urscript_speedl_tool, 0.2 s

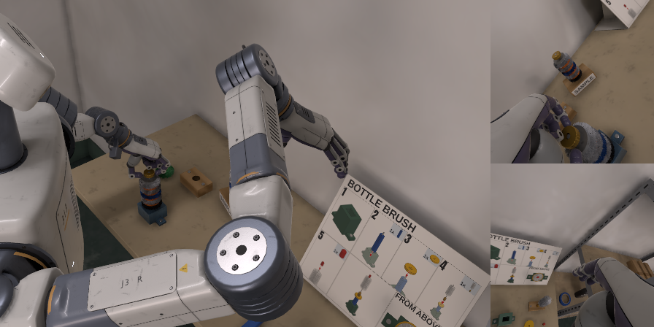R 119 704 822, 0 100 0, 99 0 12, 96, tips 15 -12 123, 21 106 124, 4 106 125, -13 107 122, -28 104 102. L -228 1171 1302, 0 100 0, -96 0 -29, 19, tips 17 -23 107, 17 -71 108, 6 -43 74, -10 -39 65, -21 -39 60. Base. Camera 2116, 2 65 76, 100 -3 0

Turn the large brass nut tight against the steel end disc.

speedl(in_tool([0.000, 0.000, 0.000, 0.00, 0.00, 0.00]), a=5) # right
rq_move(0) # right
set_thumb([0.000, 0.000, 0.000]) # right
set_index([0.000, 0.000, 0.000]) # right
set_middle([0.000, 0.000, 0.000]) # right
set_ring([0.000, 0.000, 0.000]) # right
set_little([0.000, 0.000, 0.000]) # right
speedl(in_tool([-0.002, 0.001, 0.002, -0.02, 0.03, -1.86]), a=5) # left
rq_move(203) # left
set_thumb([0.000, 0.000, 0.000]) # left
set_index([0.000, 0.000, 0.000]) # left
set_middle([0.000, 0.000, 0.000]) # left
set_ring([0.000, 0.000, 0.000]) # left
set_little([0.000, 0.000, 0.000]) # left
set_base([0.000, 0.000, 0.00])
